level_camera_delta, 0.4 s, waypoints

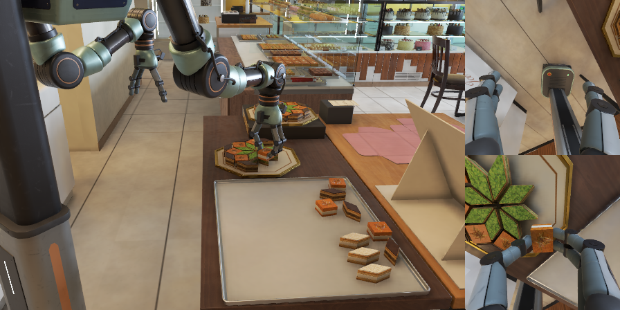R 108 473 1101, 0 100 0, 75 0 -66, 29, tips 0 -23 145, 12 23 146, -12 23 146. L -278 344 1266, 0 100 0, 80 0 -60, 126, tips 0 75 145, 12 -74 147, -12 -74 147. Base. Camera 546, 0 41 91, 100 -1 0

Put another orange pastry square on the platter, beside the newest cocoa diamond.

R499526500500500500485t500508498i500493498m500495499 L500499499500500500500 B500500500
